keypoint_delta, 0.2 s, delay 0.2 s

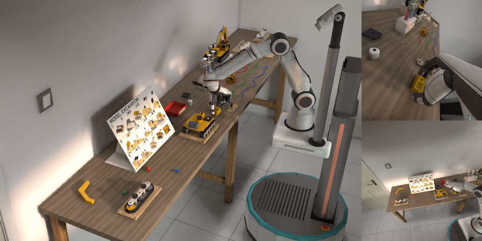R 213 1414 2413, -1 100 1, 53 0 85, 64, tips 21 24 177, 34 109 178, 9 109 178, -14 57 94, -31 55 85. Base. Camera 1447, 0 53 85, 100 0 0

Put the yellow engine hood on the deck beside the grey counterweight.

R500500500506500509494500491t500505500i500494500m500496500r500500500l500500500 B500500500
